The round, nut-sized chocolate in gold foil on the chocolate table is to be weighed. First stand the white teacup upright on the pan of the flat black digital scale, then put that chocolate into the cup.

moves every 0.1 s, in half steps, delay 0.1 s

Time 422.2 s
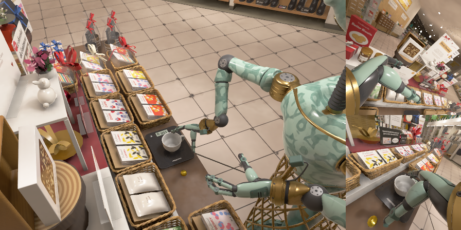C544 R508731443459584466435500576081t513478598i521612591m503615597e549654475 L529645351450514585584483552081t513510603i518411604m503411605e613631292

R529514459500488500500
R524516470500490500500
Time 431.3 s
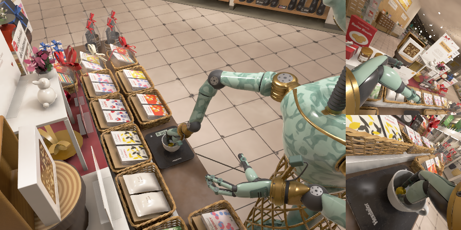C544 R493751458490599490430500572006t512527604i513555605m505537553e539660460 L530645351450514585584483552081t513510603i518411604m503411605e613631292

R503498498t501507498i501493498m500501500
Rt500502499i500498499
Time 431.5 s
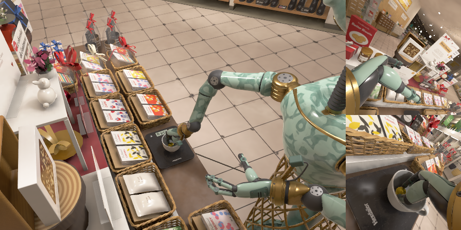C544 R493751458490599490430500572006t512527604i513555605m505537553e539661460 L530645351450514585584483552081t513510603i518411604m503411605e613631292

Rt500499500i500501500m500499500
Rt500498500i500502500m500499500
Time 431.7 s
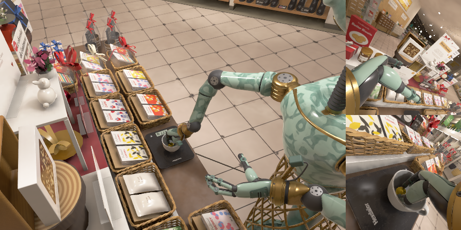C544 R493751457490599490430500572007t512527604i513555605m505537553e539660460 L529645351450514585584483552081t513510603i518411604m503411605e613631292

Rt500498500i500502500
hold
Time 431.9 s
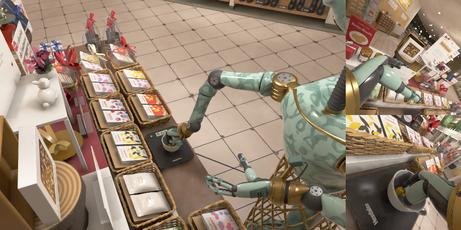C544 R493751457490599490430500572009t512525604i513556605m505536553e539660460 L529645351450514585584483552081t513510603i518411604m503411605e613631292

R503496501
R503484501t500497500m500500503
